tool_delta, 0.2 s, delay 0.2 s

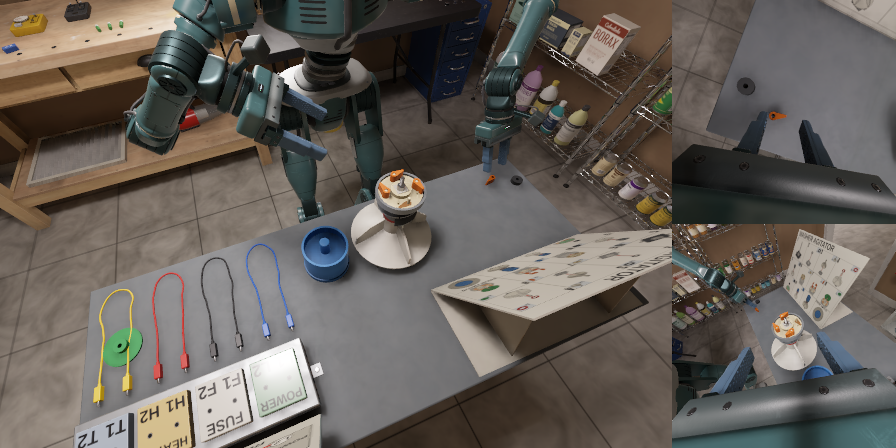R -40 324 396, 83 56 2, 2 0 -100, 88. L 413 603 587, 18 92 -34, -87 -1 -49, 45. Base. Camera 676, -3 83 55, 100 3 0

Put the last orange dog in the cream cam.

R500500500 L498489507501499499503
